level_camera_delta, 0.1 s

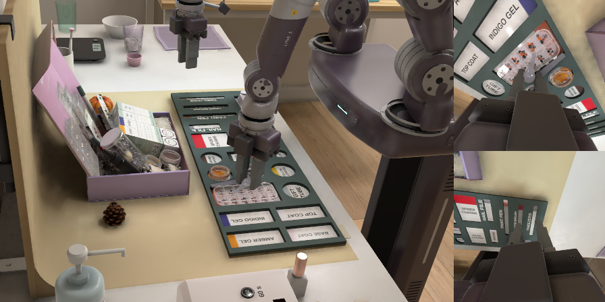R -52 545 1306, 1 100 1, -53 0 85, 30. L 102 643 941, 0 100 0, -80 0 60, 23. Base. Camera 674, 5 52 85, 100 -9 0

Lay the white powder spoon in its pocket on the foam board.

R500500500 L500495501500500500498 B500500500
